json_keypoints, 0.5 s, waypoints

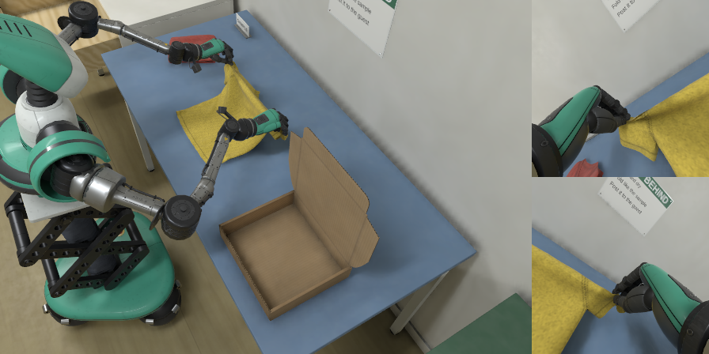R 700 -194 124, 57 1 -82, 82 0 57, 0, tips 14 41 125, 23 53 126, 3 53 126, -12 47 122, -28 49 109. L 716 202 123, 57 -1 -82, -82 0 -57, 0, tips 14 -45 124, 26 -47 124, 3 -53 127, -13 -47 122, -27 -49 109. Base. Camera 133 -1047 1194, 31 52 -80, 86 -50 1
{"right": {"points": [632.2, -194.4, 222.4, 692.2, -193.5, 118.0, 708.6, -193.5, 129.4], "thumb": [14.2, 40.7, 124.6], "index": [22.5, 52.7, 126.3], "middle": [3.1, 52.5, 125.5], "ring": [-12.4, 47.1, 122.0], "little": [-27.7, 49.3, 109.4]}, "left": {"points": [647.8, 202.9, 221.6, 707.7, 201.7, 117.2, 724.1, 201.7, 128.5], "thumb": [13.8, -45.1, 124.3], "index": [25.8, -46.6, 124.3], "middle": [3.4, -53.3, 126.6], "ring": [-12.6, -47.2, 122.1], "little": [-27.4, -49.0, 109.4]}, "base": [0.0, 0.0, 0.000]}

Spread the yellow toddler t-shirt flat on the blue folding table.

{"right": {"points": [630.2, -199.4, 227.3, 690.2, -198.5, 122.9, 706.6, -198.5, 134.2], "thumb": [18.6, 70.2, 110.2], "index": [19.2, 34.2, 118.2], "middle": [4.4, 43.5, 120.8]}, "left": {"points": [646.4, 208.1, 227.3, 706.3, 206.9, 122.9, 722.8, 206.9, 134.2], "thumb": [18.4, -72.7, 111.0], "index": [19.5, -36.0, 119.1], "middle": [4.7, -41.6, 120.8], "ring": [-12.6, -48.0, 122.0], "little": [-27.4, -49.4, 109.4]}}
